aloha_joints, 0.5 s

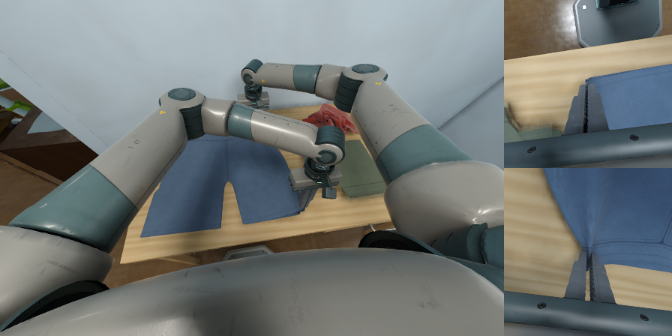R joints 82 19 -95 69 -98 77 -128, 736 -108 854, 7 0 -100, 0 100 0, 7. L joints 80 -15 -97 103 86 -84 118, 302 -217 888, -15 -1 -99, 0 100 -1, 2. Torso joints 724. Base. Head -9 57. Camera 125 -13 1435, 53 -8 -84, -15 -99 0
[1.394, -0.263, -1.693, 1.794, 1.510, -1.460, 2.062, 0.02, 1.430, 0.326, -1.666, 1.211, -1.707, 1.347, -2.230, 0.05, 0.724, 0.000, 0.000, 0.000, -0.152, 1.001]

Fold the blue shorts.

[1.434, -0.103, -1.532, 1.894, 1.738, -1.520, 1.995, 0.00, 1.483, 0.311, -1.660, 1.294, -1.740, 1.362, -2.129, 0.06, 0.724, 0.000, 0.000, 0.000, -0.151, 1.000]
